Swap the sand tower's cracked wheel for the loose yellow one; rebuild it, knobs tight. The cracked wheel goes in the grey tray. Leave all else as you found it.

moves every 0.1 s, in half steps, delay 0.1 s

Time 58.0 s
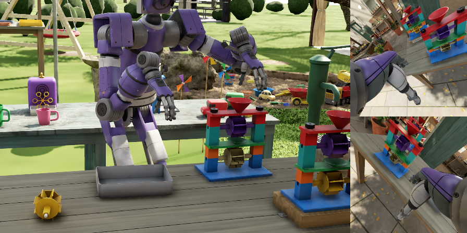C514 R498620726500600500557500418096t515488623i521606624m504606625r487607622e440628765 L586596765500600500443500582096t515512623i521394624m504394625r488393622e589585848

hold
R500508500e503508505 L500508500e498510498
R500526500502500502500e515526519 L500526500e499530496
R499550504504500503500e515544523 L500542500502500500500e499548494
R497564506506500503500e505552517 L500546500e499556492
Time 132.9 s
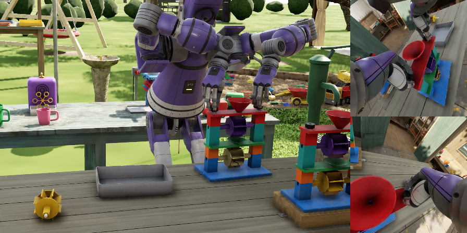C514 R542600681500600500462500408019t515529624i524563626m506562625r490543556e480529708 L584600697500600500532500595019t514471624i524438625m507436625r490458557e639538777

R498496500500432500500e435502504 L498498500500434500500t503485496m499508497r499499499
R498496502500420500500 L498498500500422500500t504483495i498508498m499510497e473482465
R498496502500414500500 L498498500500412500500t503485496i498507498m499508497
R498498500500410500500e413524511 L500498500500408500500t503483494i498508497m500509496
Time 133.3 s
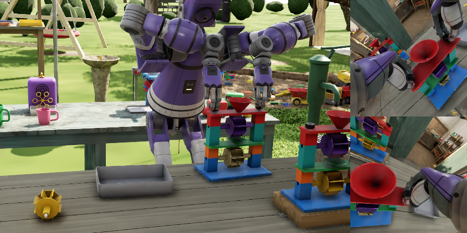C514 R542600681499600500514500401019t516529624i524563626m506562625r490543556e465531709 L584600697500600500479500598019t515471624i524438625m506436625r489457556e634534771

R500496500500406498500t500521493 L500498500500406500500t503480494i499509497m500510496
R500496500500406498500 L500498500500406500500m500509496
R498496500500414498500e446526512 L500498500500414500500
R500496500500424498500 L500500502500424500500
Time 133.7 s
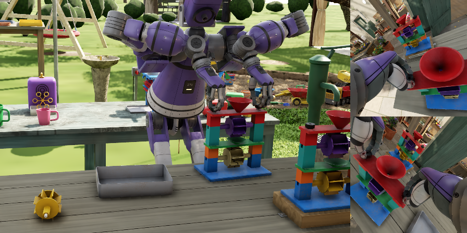C514 R542600681499600500571500430019t515529624i524563626m506562625r490543556e452537711 L584600697500600500424500565018t516471624i524438625m506437625r489457556e623531759

R500494498500436498500 L500502502502436500500
R502496500500450498500 L500502502502450500500e460498469
R500496500500466500500 L500500500500466500500
R500494502500480500500 L500498500500480500500t501483495i498508498m499508497e481488493
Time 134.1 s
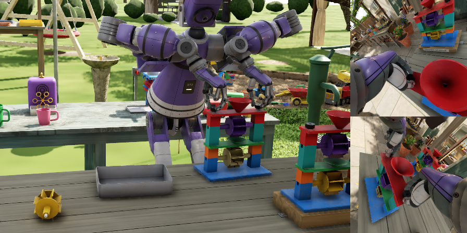C514 R542600681500600500592500460019t515529624i524563626m506562625r490543556e449541711 L584600697500600500406500533018t516471624i524438625m506437625r489457556e615531753

R500492500500490500500 L500496502500492500500t501487496i498506498m499507497
R500492500
hold
Lm500506498
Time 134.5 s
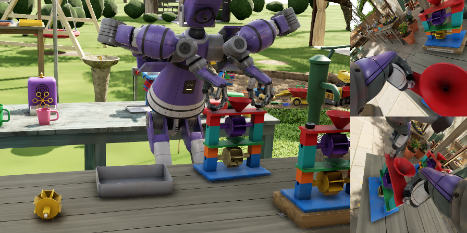C514 R542599681500600500593500464019t515529624i524563626m506562625r490543556e448542711 L584599697500600500404500529019t516472624i523438625m506437625r489457556e614529752

hold
hold
hold
R500502500t500520494
R500504500
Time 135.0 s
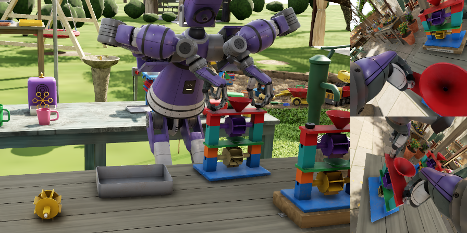C514 R542599681500600500593500464019t514529624i524563626m506562625r490543556e448542711 L584599697500600500404500530019t516471624i523438625m506437625r489457556e614529752

R500504502
Lt500487496
hold
hold
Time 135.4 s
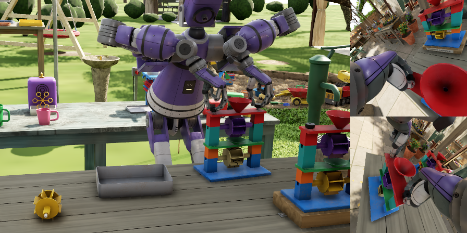C514 R542600681500600500593500464019t513529624i523563625m506562625r490543556e448542711 L584599697500600500404500530019t516471624i523438625m506436625r489457556e614529752

Rt501511497i499494498m500496498
R500498500500502500500t501500500i500499500m500499500
Rt500499500i500501500m500501500
Rt500499500i500502500m500502500
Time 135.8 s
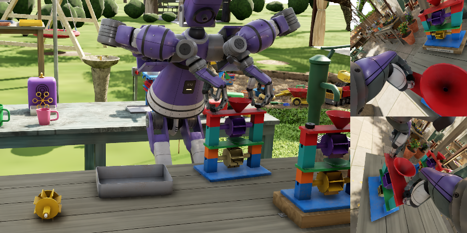C514 R542600681500600500593500463022t514526625i524564626m506563626r490543556e448542711 L584599697500600500404500530019t515472624i523438625m506436625r489457556e614529752

Rt500499500i500502500m500502500
Rt500498500i500503500m500503500
Rt500492500i500508500m500509500r500499504
Rt501491500i500510500m500511500r500498506
Rt501494500r500498507
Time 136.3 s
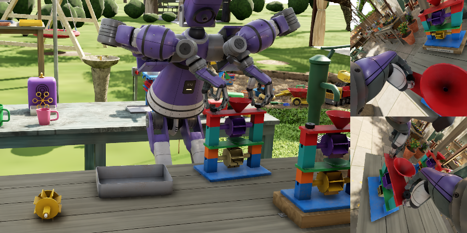C514 R542600681500600500593500463037t514520625i524572626m506572626r490541559e448542711 L584599697500600500404500530019t515472624i523438625m506436625r489457556e614529752

Rt501498500r500499505
Rr500500504
R500502502
hold
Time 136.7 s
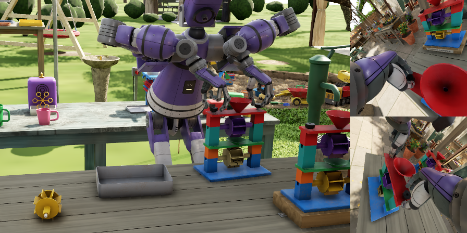C514 R542600681500600500593500463043t515518625i524576626m506576626r490541565e448542711 L584599697500600500404500530019t515472624i523438625m506436625r489457556e614529752

hold
hold
R500500498500508500500t501503500i500498500m500498500 L500500500500508500500
R500500498500518500500t501509499i500495499m500496499r500500499e504486503 L500498500500516500500
R500500498500532500500t500503499i500498499m500498499r500499500 L500498500500532500500
